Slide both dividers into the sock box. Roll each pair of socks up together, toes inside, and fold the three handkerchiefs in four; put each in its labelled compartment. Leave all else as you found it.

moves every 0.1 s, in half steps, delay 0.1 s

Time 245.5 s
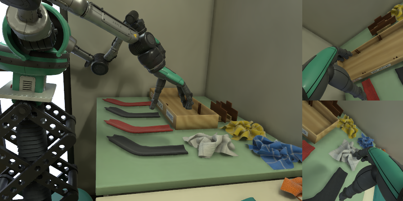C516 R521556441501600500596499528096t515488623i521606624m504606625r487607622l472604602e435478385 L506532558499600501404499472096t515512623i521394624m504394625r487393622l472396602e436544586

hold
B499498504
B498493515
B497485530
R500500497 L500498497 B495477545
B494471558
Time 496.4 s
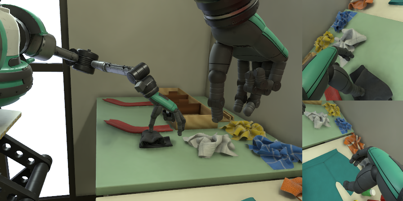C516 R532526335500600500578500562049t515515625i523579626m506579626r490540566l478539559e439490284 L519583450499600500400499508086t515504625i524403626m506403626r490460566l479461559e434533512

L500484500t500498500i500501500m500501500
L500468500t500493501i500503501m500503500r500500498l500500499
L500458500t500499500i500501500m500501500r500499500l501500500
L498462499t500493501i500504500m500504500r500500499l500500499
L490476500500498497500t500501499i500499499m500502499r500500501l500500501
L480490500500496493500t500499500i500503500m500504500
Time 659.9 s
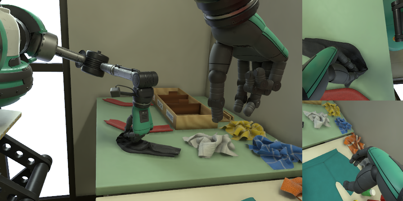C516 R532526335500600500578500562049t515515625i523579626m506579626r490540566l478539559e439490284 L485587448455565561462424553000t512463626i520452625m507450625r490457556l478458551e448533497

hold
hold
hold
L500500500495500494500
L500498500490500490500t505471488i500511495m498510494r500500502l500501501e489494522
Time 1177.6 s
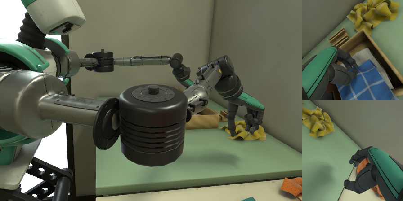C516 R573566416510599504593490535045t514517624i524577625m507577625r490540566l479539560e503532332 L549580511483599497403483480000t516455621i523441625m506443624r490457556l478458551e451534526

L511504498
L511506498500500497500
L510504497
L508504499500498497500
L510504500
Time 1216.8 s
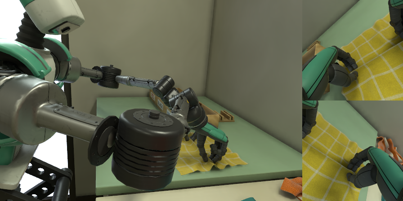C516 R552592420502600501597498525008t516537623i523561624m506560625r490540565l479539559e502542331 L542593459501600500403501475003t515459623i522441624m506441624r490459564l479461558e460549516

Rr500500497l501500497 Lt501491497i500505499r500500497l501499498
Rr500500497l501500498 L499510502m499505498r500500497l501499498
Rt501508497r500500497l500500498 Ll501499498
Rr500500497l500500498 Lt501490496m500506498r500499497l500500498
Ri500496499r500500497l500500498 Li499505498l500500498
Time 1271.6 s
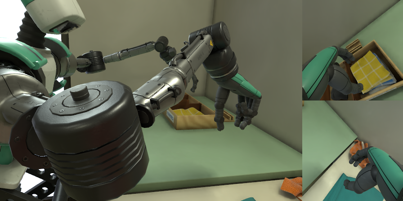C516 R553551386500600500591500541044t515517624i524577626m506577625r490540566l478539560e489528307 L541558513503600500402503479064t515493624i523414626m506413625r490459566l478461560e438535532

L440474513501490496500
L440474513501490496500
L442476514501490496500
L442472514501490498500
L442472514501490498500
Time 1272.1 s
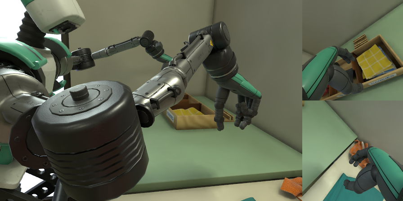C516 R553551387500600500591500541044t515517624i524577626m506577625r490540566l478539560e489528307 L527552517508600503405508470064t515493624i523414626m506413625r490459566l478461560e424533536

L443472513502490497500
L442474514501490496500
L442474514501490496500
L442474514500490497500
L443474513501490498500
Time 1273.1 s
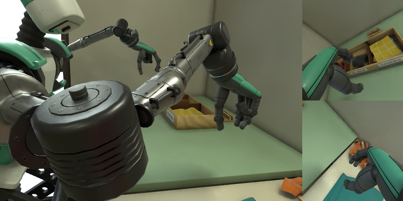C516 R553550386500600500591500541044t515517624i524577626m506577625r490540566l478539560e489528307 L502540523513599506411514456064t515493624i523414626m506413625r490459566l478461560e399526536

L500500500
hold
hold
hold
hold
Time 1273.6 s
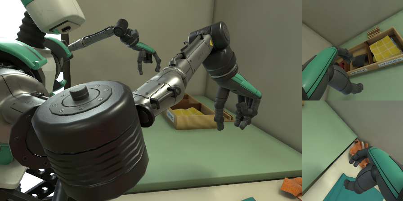C516 R553551387500600500591500541044t515517624i524577626m506577625r490540566l478539560e489528307 L502541523512599506411514456064t515493624i523414626m506413625r490459566l478461560e399526536

hold
hold
hold
hold
hold
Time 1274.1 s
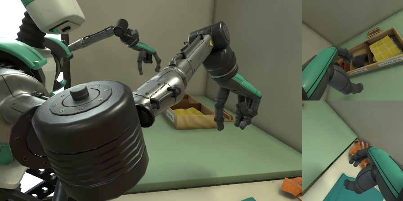C516 R553551387500600500591500541044t515517624i524577626m506577625r490540566l478539560e489528307 L502541523512599506411514456064t515493624i523414626m506413625r490459566l478461560e399526536

hold
hold
hold
hold
hold
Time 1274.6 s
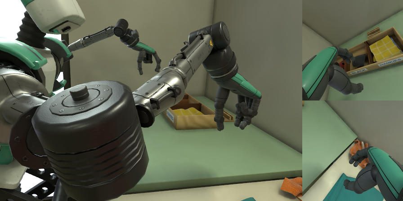C516 R553551387500600500591500541044t515517624i524577626m506577625r490540566l478539560e489528307 L502541523512599506411514456064t515493624i523414626m506413625r490459566l478461560e399526536

done
